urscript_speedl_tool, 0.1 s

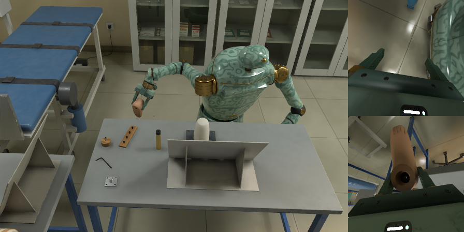R -201 1114 1490, -45 81 -38, 86 27 -44, 59. L 523 1562 1451, -50 87 -8, -14 1 99, 110. Base. Camera 1868, 1 62 78, 100 -1 0

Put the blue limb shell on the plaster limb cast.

speedl(in_tool([-0.236, -0.039, -0.093, 0.07, -0.62, -1.36]), a=5) # right
rq_move(141) # right
speedl(in_tool([0.000, 0.000, 0.000, 0.00, 0.00, 0.00]), a=5) # left
rq_move(0) # left
set_base([0.000, 0.000, 0.00])
